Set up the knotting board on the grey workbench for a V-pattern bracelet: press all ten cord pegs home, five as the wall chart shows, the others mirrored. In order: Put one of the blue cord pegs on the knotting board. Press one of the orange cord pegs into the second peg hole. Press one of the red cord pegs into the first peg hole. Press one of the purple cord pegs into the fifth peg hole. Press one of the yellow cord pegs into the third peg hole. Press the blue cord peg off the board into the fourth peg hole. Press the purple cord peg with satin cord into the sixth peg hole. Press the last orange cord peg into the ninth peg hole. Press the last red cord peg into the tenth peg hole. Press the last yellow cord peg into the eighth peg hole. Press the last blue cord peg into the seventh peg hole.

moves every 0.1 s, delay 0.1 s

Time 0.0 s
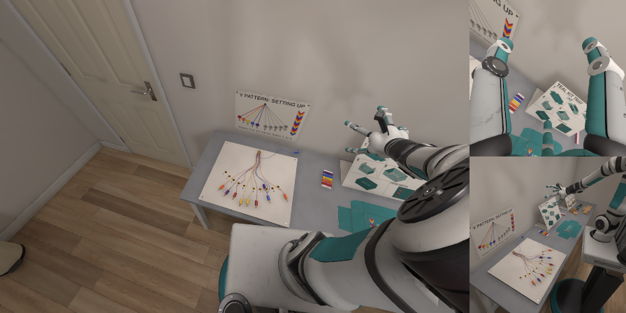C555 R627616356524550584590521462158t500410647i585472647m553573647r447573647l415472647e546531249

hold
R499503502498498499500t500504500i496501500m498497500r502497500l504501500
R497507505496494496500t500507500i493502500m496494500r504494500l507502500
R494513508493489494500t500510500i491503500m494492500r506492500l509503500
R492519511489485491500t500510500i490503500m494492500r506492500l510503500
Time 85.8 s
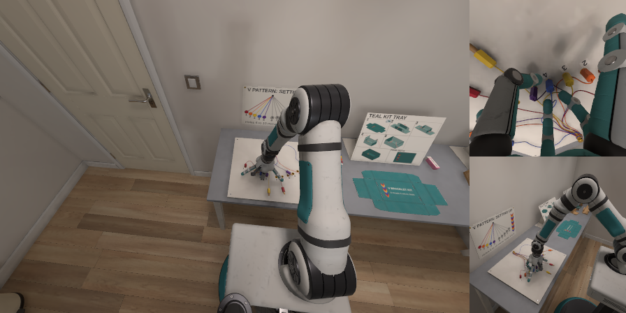C555 R544712372498600507513493599040t500472647i611464631m517523647r484522647l389464631e548559318

R541489498495485498500
R546495498495485498500
R547500498495484498500
R546504498494484498500
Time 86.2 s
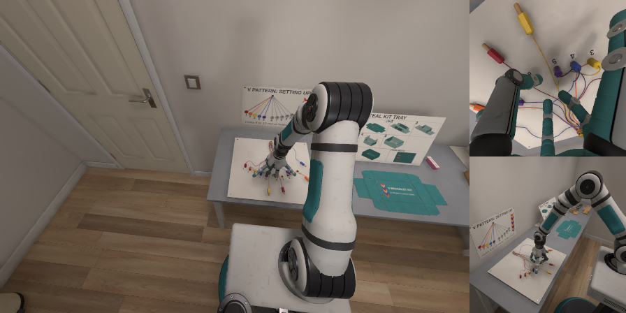C555 R561709371500600500490500600038t500473647i612463629m516522646r484522647l389464631e558560318

R543505499494485499500
R533505499495488499500
R521505499497492499500
R509503498
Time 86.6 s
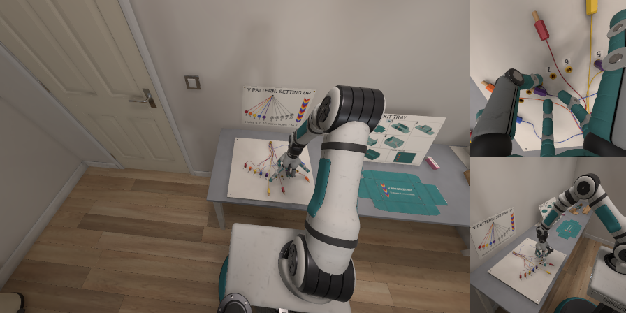C555 R577711371502600492470508595038t500473647i612463629m516522646r484522647l389464631e565564320

R503500499500499500500
hold
hold
R503500499500494499500
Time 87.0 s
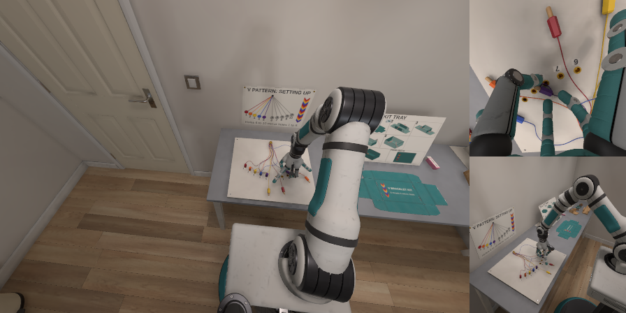C555 R579712371502600492468509594038t500473647i612463629m516522646r484522647l389464631e565564321

R507500499500488500500
R509500499500486500500
R509500499500487500500
R509500499500486500500
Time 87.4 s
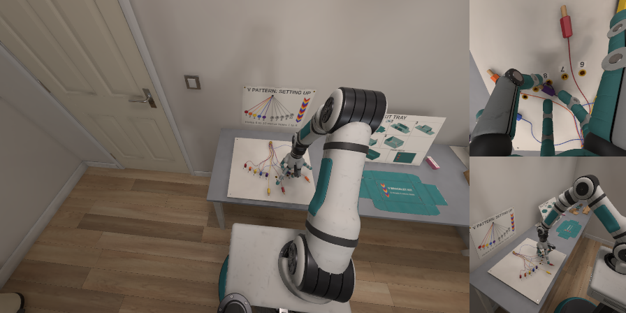C555 R582712371504600492453509588038t500473647i612463629m516522646r484522647l389464631e567565321

R509500499500486500500
R508501499500486500500
R508501499501486500500
R509500499501487500500
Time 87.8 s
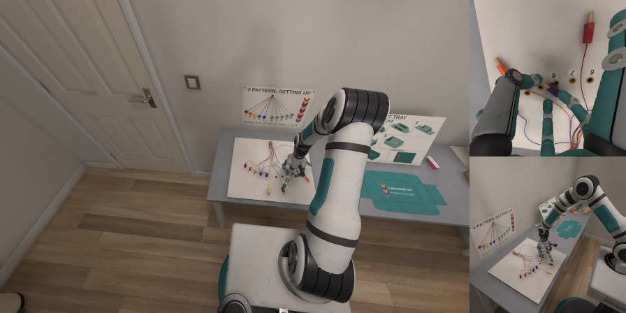C555 R585712371505600493435509576038t500473647i612463629m516522646r484522647l389464631e568565321

R509500498500488500500
R505502499500492500500
R502505499
R503508496
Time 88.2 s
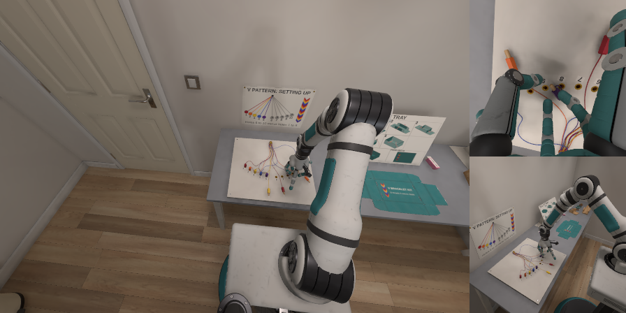C555 R588713371506600494425508565038t500473647i612463629m516522646r484522647l389464631e569566321

R506510494t500502500m499499500r501498500
R505510495r501498499
R502510498t500504499i498501502m498497499r502497499l501500501
R500507500t500502500i501500500m499498500r502498500l498499498
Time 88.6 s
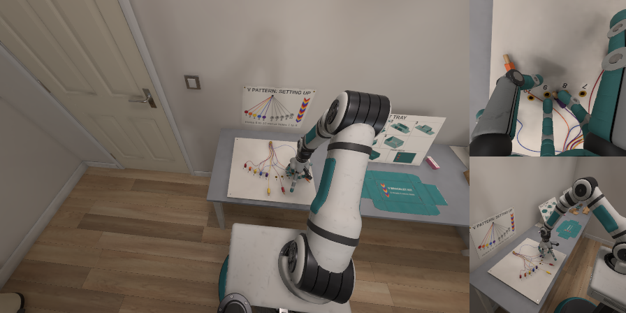C555 R589718369506600494425508566035t500475646i612463629m515521646r485521646l389464631e571569323

R499503500t500504500m497496500r503496500
R499500500t500504501
R499500500t500504500m497497500r503497500l499500499
R499500500t500505500m497496500r503497500
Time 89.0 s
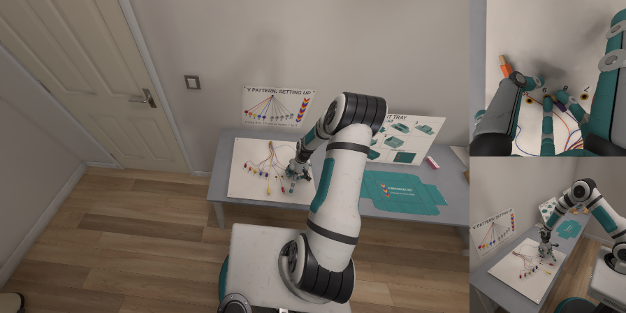C555 R589719370506600494425508566026t500479647i613463629m513517646r488517646l387463629e571569323

R499500500t500504500r503497501
R500497500t500501500m500500499r500500499
R501495499t500502498i498501502m498499498r501499498l503501503
R501495495500503500500t500502498i495502505r501499498l506502505
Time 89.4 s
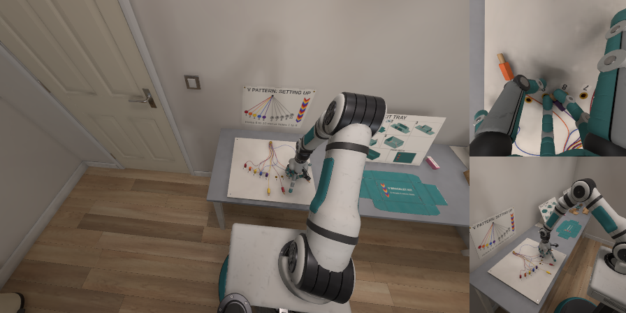C555 R589719370506600494425508566020t500483647i613463629m512515646r489514646l387463629e571569323

R501495491500506500500t500504498i494502505m497497499r502497499l506502505
R501496486500509500500i494502505l506502505
R502498482500512500500i495501504l506502505
R502499478500515500500i494502505l506502505
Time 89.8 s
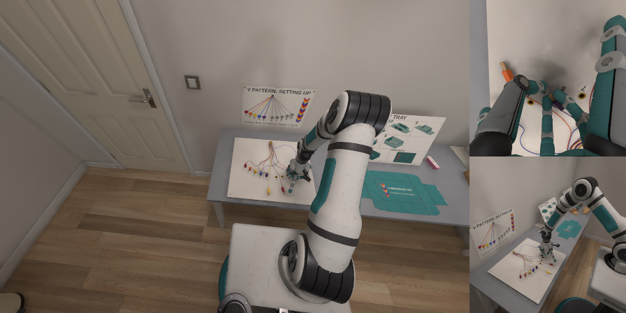C555 R589717366506600494433508573015t500486644i607465634m511513645r489512645l394465635e571566321

R502499477500516500500i494502504
R502499476500517500500i497501502l502501501
R502500476500516500500
R502501479500514500500i498501501
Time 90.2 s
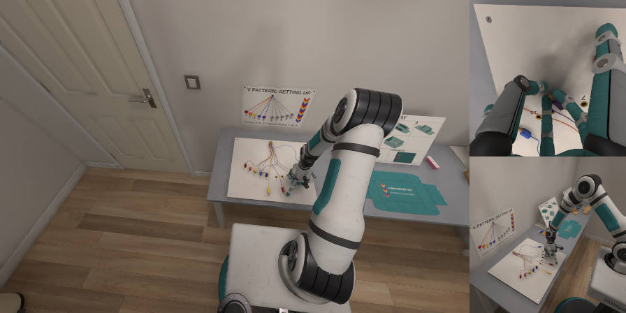C555 R590717356504600493453508588015t500487644i601467639m510512645r489512645l399467639e573563318

R502503483500512500500i497501502l503501501
R501505488500509500500i497501502l503501502
R500505491500506500500i498501501
R501502494t500497501i502499498m500502500r500502500l497499499
